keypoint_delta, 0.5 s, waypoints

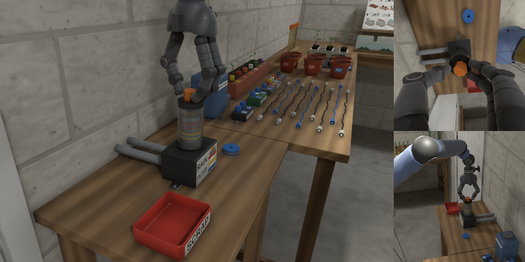R -12 186 614, -1 100 0, 79 1 -62, 37, tips 0 -31 177, 15 29 178, -15 29 178. Camera 398, 1 42 91, 100 -2 0

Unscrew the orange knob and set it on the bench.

R503501501547501527451500474t500500500i500500500m500500500
